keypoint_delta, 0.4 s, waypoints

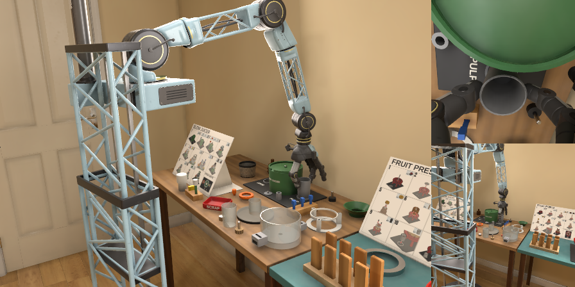R 362 621 1636, 2 100 4, 82 -4 57, 51, tips 0 -38 176, 30 96 176, 0 36 178, -30 96 176. Camera 707, -1 25 97, 100 5 0

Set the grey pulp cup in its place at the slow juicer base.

R500500500492501494508500505t500493500i500505498m500507500r500505498
